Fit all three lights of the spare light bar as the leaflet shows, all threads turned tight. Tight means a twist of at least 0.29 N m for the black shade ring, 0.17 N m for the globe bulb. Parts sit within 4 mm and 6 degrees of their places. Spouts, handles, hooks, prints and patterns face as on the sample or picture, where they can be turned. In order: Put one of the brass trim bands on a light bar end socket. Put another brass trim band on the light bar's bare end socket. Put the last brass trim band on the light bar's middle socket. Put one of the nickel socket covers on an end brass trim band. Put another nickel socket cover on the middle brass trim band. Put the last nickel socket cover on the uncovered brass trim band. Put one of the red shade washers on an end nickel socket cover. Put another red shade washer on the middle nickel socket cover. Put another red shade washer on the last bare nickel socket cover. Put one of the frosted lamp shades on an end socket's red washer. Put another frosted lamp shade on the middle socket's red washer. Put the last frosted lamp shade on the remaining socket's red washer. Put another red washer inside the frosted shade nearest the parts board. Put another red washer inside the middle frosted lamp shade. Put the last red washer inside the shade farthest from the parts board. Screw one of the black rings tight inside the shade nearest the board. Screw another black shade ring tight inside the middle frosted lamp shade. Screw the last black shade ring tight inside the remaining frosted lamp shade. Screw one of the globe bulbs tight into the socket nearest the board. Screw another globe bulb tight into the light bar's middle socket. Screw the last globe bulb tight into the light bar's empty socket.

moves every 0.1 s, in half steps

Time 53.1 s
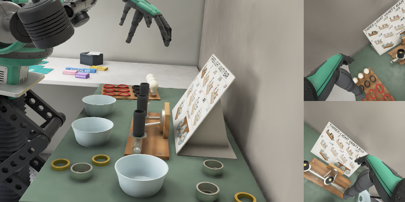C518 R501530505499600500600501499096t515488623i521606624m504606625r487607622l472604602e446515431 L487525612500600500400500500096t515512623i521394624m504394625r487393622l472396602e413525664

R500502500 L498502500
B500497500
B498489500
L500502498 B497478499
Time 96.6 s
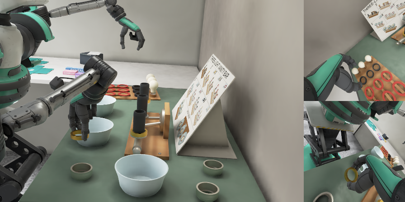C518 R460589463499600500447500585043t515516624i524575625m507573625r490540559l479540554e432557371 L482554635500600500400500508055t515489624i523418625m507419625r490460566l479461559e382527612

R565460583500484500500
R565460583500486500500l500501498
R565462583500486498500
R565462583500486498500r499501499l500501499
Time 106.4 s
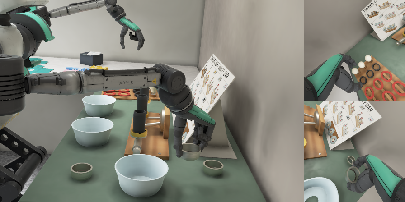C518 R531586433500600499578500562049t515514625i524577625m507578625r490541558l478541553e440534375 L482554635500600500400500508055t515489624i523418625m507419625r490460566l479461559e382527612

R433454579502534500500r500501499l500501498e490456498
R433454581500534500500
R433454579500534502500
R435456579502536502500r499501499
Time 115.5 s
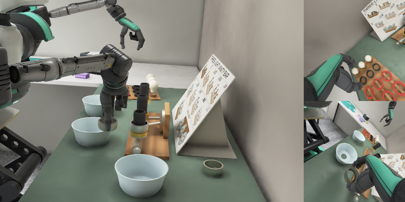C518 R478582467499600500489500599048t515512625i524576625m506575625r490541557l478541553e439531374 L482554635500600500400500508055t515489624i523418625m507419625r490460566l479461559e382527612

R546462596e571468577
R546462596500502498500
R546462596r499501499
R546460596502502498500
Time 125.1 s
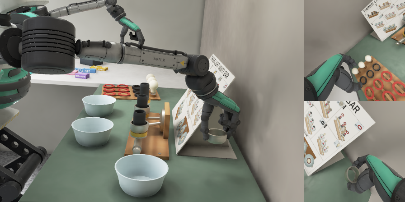C518 R551580451500600500591500541048t515514624i524578625m506577625r490540558l478540553e456522399 L482554635500600500400500508055t515489624i523418625m507419625r490460566l479461559e382527612

R451408530500486500500r500501499l500501498e475450485
R430434541500486502500
R416456551500488502500
R406482556500488502500r499501499
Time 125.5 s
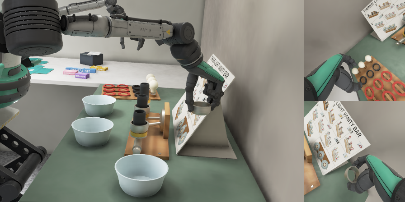C518 R538565459500600500587500549048t515514624i524578625m506577625r490541557l478541551e450513395 L482554635500600500400500508055t515489624i523418625m507419625r490460566l479461559e382527612

R404494560500486500500e473470483
R409502566500486500500e480470495
R413502574500488502500e488472506
R423500585500488502500e501476522
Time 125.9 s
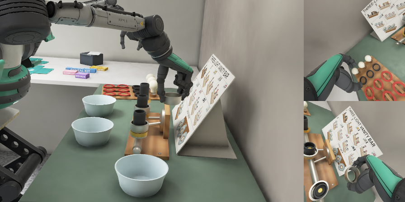C518 R519563472500600500582500557048t515514624i524578625m506577625r490542556l478541551e446507393 L482553635500600500400500508055t515489624i523418625m507419625r490460566l479461559e382527612

R434502595500486502500e509478538
R450504602500486500500e520482555
R464502607500486500500e525484567
R476498611502486500500e527488577
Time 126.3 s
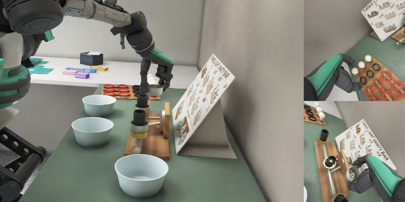C518 R508563493501600499576500565048t515514624i524578625m506577625r490542556l478541551e450503403 L482554635500600500400500508055t515489624i523418625m507419625r490460566l479461559e382527612

R482502613502488502500e529498585
R486502613500488500500e527506587
R488500613500486500500e522506593
R488500613502486500500
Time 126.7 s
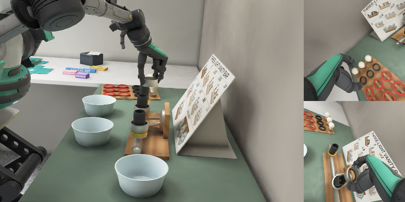C518 R505563516500600499570501572048t515514624i524578625m506577625r490542556l478541551e455503422 L482554635500600500400500508055t515489624i523418625m507419625r490460566l479461559e382527612

R488500613502488500500
R488500613502488498500
R490500610502486498500e514550592
R490502600502488498500e513562588
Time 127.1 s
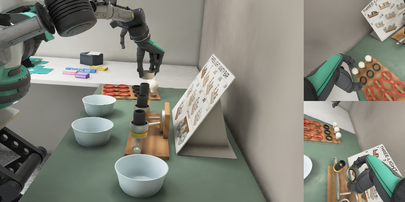C518 R503562540500600500562500578048t515514624i524578625m506577625r490542556l478541551e458510442 L482554635500600500400500508055t515489624i523418625m507419625r490460566l479461559e382527612

R493508582500492500500e505560576 Le500502500
R496514552502494498500e502542550
R497520522e505528520
R500516504e506518502
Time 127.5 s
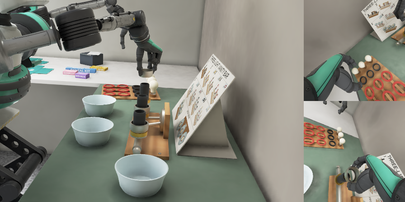C518 R502564552500600500559500581048t515514624i524578625m506577625r490542556l478541551e459520453 L482554635500600500400500508055t515489624i523418625m507419625r490460566l479461559e382527612

R500512500e504510502
R502506500500500500500e502508502
R500502500
hold
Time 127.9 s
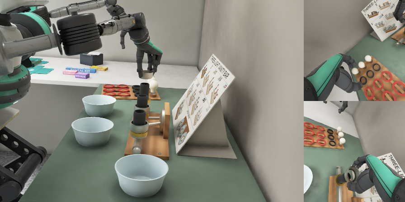C518 R502566553500600500558500581048t515514624i524578625m506577625r490542556l478541551e460523453 L482554635500600500400500508055t515489624i523418625m507419625r490460566l479461559e382527612

hold
hold
hold
R498512498
R498524498
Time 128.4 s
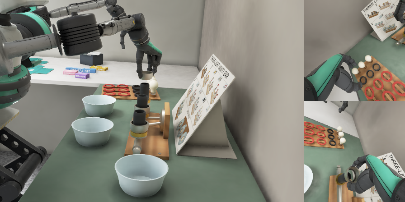C518 R502568552500600500559500581048t515514624i524578625m506577625r490542556l478541551e460523452 L482554635500600500400500508055t515489624i523418625m507419625r490460566l479461559e382527612

R498530498
R498526500i498489498m500490498r500501499
R498524500e504516498
R500526500e504520498
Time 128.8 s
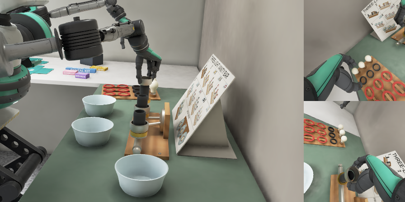C518 R502573552500600500559500581048t515514624i523578625m506577625r490543556l478541551e461526452 L482554635500600500400500508055t515489624i523418625m507419625r490460566l479461559e382527612

R500534498e506524498
R500542500e504520498
R500546500e504526498
R498544500e504534498
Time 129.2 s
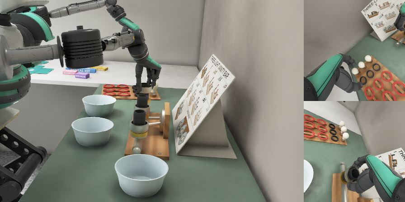C518 R502581552500600500559500581048t515514624i523578625m506578625r490543556l478541551e462531451 L482554635500600500400500508055t515489624i523418625m507419625r490460566l479461559e382527612

R498542500
R500536500
R500522500
hold
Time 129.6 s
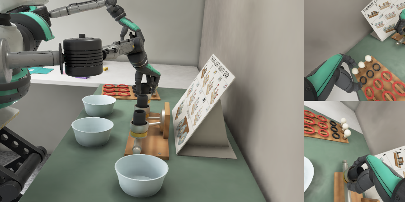C518 R502587552500600500559500581048t515514624i523578625m506578625r490543556l478541551e462536451 L482554635500600500400500508055t515489624i523418625m507419625r490460566l479461559e382527612

hold
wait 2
Rt501516498i500492499m500492499
Rt500505500i500497500m500497500
R500500498t500499500i500501500m500501500
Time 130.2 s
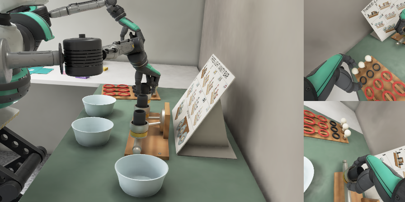C518 R502587552500600500559500581049t515514624i523578625m506578626r490543556l478541551e462536451 L482554635500600500400500508055t515489624i523418625m507419625r490460566l479461559e382527612

Rt500499500
R500500500t500499500i500502500m500502500
Rt500498500i500502500m500502500
Rt500495500i500505500m500506500r500499501l500499501
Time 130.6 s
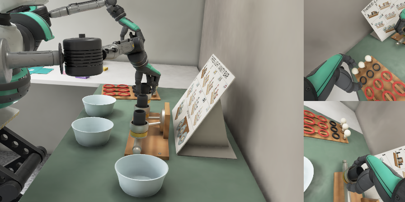C518 R502587552500600500559500581054t514511624i523581625m506580626r490543556l478541551e462536451 L482554635500600500400500508055t515489624i523418625m507419625r490460566l479461559e382527612

Rt500497500r500499502
Rr500500505l500499504
Rr500499504l501499504 Lt500501500i500499500m500498500
R498484500r500499507l501499506 L496516504500502500500t500507500i500493500m500493500
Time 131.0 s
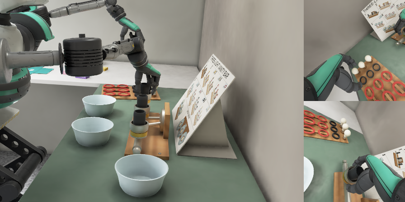C518 R502587552500600500559500581062t514508624i523585625m506585626r490542560l478540554e462536451 L482554635500600500400500508056t515489624i523418625m507418625r490460566l479461559e382527612

R498460500 L490534512500504500500t500510500i500490500m500490500
R500428498r500499503l501500504 L485558525500514500500
R500404494r500500502 L479578533500528500500
R497402470r500500501l500500501e501448476 L477592537500538500500
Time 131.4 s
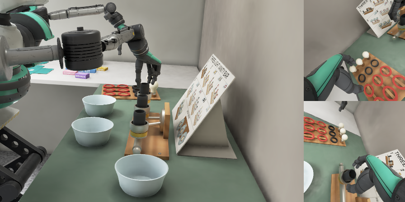C518 R502573552500600500559500581062t514508624i523585625m506585626r490540565l479539559e462531451 L479564639500600500402500519075t515498624i523408625m507408625r490460566l479461559e382528612

R492420438e508454438 L478598539500540500500
R488450406500502500500e512468405 L477598537500542500500
R486476390e510484390 L477594537500542500500
R483494383e503494384 L479588533502538500500
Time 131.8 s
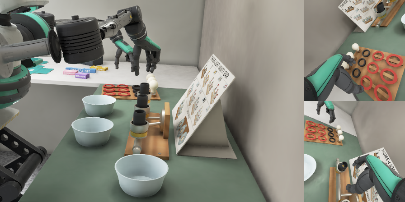C518 R499561535501600500559499581062t514508624i523585625m506585626r490540566l478539560e464524434 L475584647500600499411500546075t515499624i523408625m507408625r490460566l479461559e388534613

R483498381e493496382 L485576525502532500500
R485498380 L491558514502520500500
R485498380 L496536506500510500500
R483500381 L498520500
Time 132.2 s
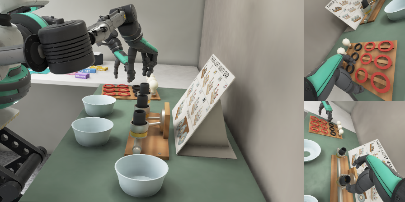C518 R496559511501600501559499581062t514508624i523585625m506585626r490540566l478539560e461525410 L473596651500600499420501560076t515499624i523408625m507408625r490460566l479461559e395538614

R483498381498502502500e460510396 L500512498
R483500381e450506398
R483500381e442508402
R483500381
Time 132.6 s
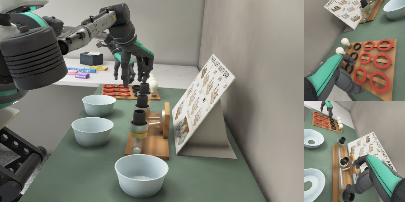C518 R493558487501600500560499580062t514508624i523585625m506585626r490540566l478539560e451527388 L473598651500600499420501560076t515499624i523408625m507408625r490460566l479461559e395538614

R485498382
R485500380
R483500381
R483500381498502502500e413512435
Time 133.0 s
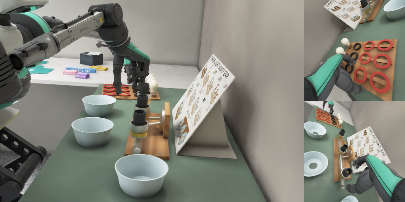C518 R489557463501600500560499580062t514508624i523585625m506585626r490540566l478539560e436532372 L473598651500600499420501560076t515499624i523408625m507408625r490460566l479461559e395538614

R483498381
R483498381
R483500383
R485500382
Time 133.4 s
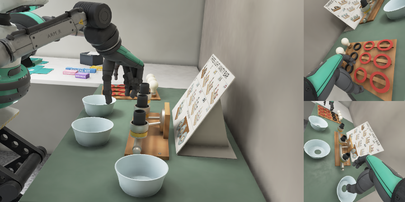C518 R486556438500600500560499580062t514508624i523585625m506585626r490540566l478539560e417535361 L473597651500600499420501560076t515499624i523408625m507408625r490460566l479461559e395538614

R485498382
R483498383
R483498383
R485496382498502502500
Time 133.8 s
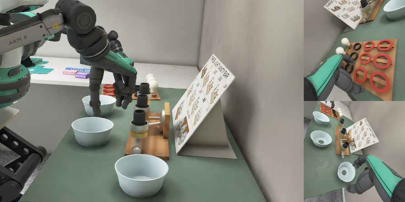C518 R483555414501600500560499580062t514508624i523585625m506585626r490540566l478539560e401537357 L473597651500600499420501560076t515499624i523408625m507408625r490460566l479461559e395538614

R485496384
R485498384
R483498385
R486498390e480506499
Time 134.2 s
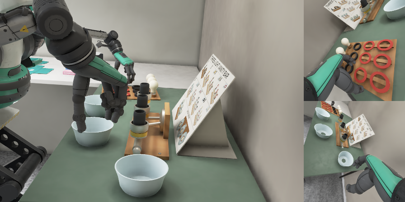C518 R479554390500600500561500579062t514508624i523585625m506585626r490540566l478539560e391537357 L473597651500600499420501560076t515499624i523408625m507408625r490460566l479461559e395538614

R486498404e490506498
R491500430e496506498 L500504500
R494498456
R497502478
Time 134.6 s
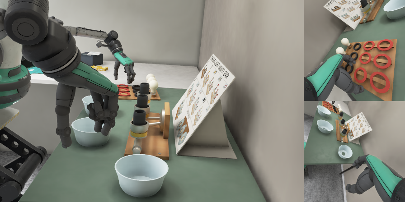C518 R477553374500600500561499579062t514508624i523585625m506585626r490540566l478539560e389538357 L473598651500600499420501560076t515499624i523408625m507408625r490460566l479461559e395538614

R498504490
R500504496
hold
hold
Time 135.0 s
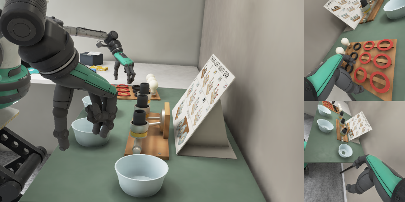C518 R477553373500600500561500579062t514508624i523585625m506585626r490540566l478539560e389538357 L473598651500600499420500560076t515499624i523408625m507408625r490460566l479461559e395538614

L500518498t500499500i500501500m500501500
L500532496t500495500i500504500m500505500
L500538496i500504500
L500532498t500495500i500505500m500505500
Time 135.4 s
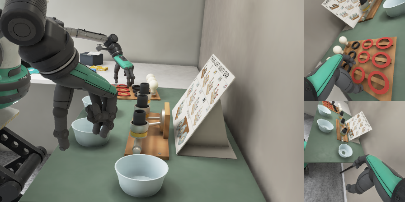C518 R477553373500600500561500579062t514508624i523585625m506585626r490540566l478539560e389538357 L473602650500600499420501560068t515495624i523411625m507412625r490460566l479461559e396539614

L498522500t500496500i500505500m500505500
Lt500496500i500505500m500505500
Lt500496500i500505500m500505500
Lt500496500i500505500m500505500
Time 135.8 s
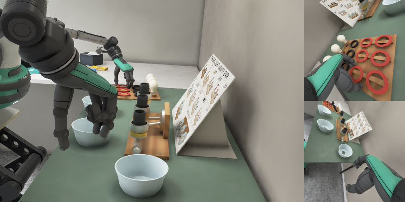C518 R477553373500600500561500579062t514508624i523585625m506585626r490540566l478539560e389538357 L473605650500600499420501560058t515490624i523417625m507417625r490460566l479461559e396539614

Lt500496500i500505500m500499500
Lt500496500i500505500m500499500
Lt499500500i500501500m500501500
Lt500492499i500503499m500506499r500500499l500500499
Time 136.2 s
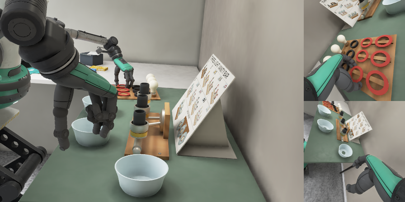C518 R477553373500600500561500579062t514508624i523585625m506585626r490540566l478539560e389538357 L473605650500600499420500560054t515488625i524421626m507418625r490460566l479461559e396539614

Lt501483498i499507499m499509498r500500497l500500498
L500504500t502478497i499511499m499510498l501500497
Li499511499r500500497
Lt502479496i499514498m500511498r500500497l501499497
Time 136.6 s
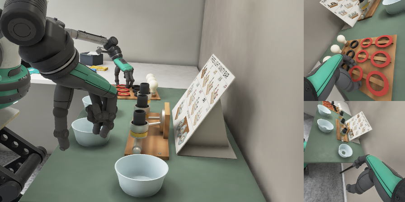C518 R477553373500600500561500579062t514508624i523585625m506585626r490540566l478539560e389538357 L473605650500600499420501560049t515485624i524421625m506420625r490460563l479461557e396539614

Lr500500497
Lr500500497l500500498
Lr500500497l500500498
L500500500
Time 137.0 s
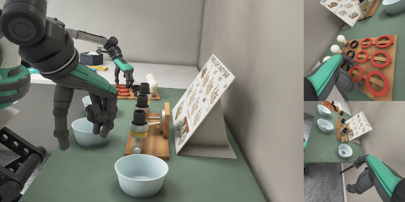C518 R477553373500600500561500579062t514508624i523585625m506585626r490540566l478539560e389538357 L473605650500600499420501560049t515485624i524422625m506421625r491460559l479460553e396539614

L500480496
L504454488r499499499l500499499
L511436464500498500500
L517432435500496500500
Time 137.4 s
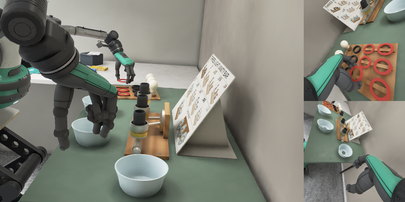C518 R477553373500600500561500579062t514508624i523585625m506585626r490540566l478539560e389538357 L474595645500600500420500559049t515485624i524422625m506421625r490460558l479459552e393537614

L525444411500494500500t502478496r500499499l500499499
L530460397500494500500
L532470393
L532470393498496500500r500499499
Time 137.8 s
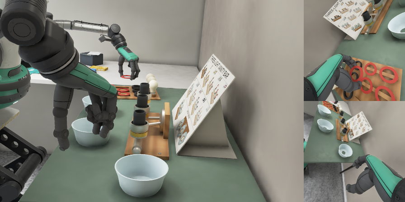C518 R477553373500600500561500579062t514508624i523585625m506585626r490540566l478539560e389538357 L480587627500600500418500557049t515485624i524422625m506421625r490459557l478459551e385532613

L530470393498494500500
L530470391
L530470391500496500500r500498499
L532470391500494500500
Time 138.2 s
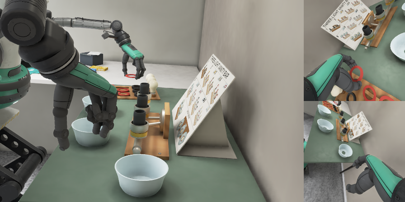C518 R477553373500600500561500579062t514508624i523585625m506585626r490540566l478539560e389538357 L487579602499600501416499553049t515485624i524422625m506421625r490457556l478459551e385530613

L532470393498494500500
L532470393498496498500
L530470393498496498500
L530470393498494500500
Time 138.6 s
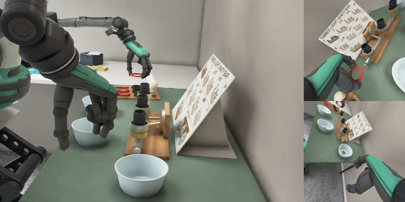C518 R477553373500600500561500579062t514508624i523585625m506585626r490540566l478539560e389538357 L493574582500600500414500551049t515485624i524422625m506421625r490457556l478459551e391532613

L532470393
L532472393500496500500
L528476401500496500500
L523482415500496498500e574532487
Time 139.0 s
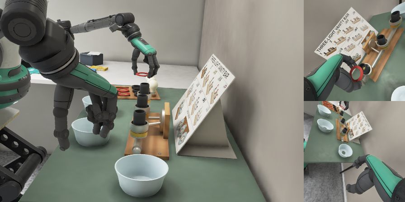C518 R477554373500600500561500579062t514508624i523585625m506585626r490540566l478539560e389538357 L500567559500600500412500548049t515485624i524422625m506421625r490457556l478459551e407541613

L514498445e548516488
L507512474500498500500e520506495
L502516494
L500512498
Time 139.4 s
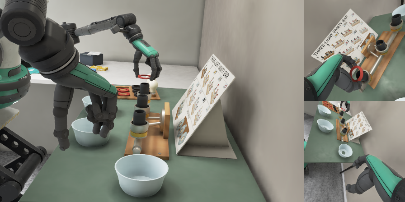C518 R477553373500600500561500579062t514508624i523585625m506585626r490540566l478539560e389538357 L501568553500600500411500547049t515485624i524422625m506421625r490457556l478459551e413543611

L500508500
hold
hold
hold
L498512502
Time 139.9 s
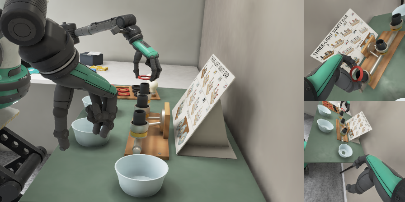C518 R477553373500600500561500579062t514508624i523585625m506585626r490540566l478539560e389538357 L501569553500600500412500547049t515485624i524422625m506421625r490457556l478459551e413543611

L498524500
L500530500
L500528500
L500524500
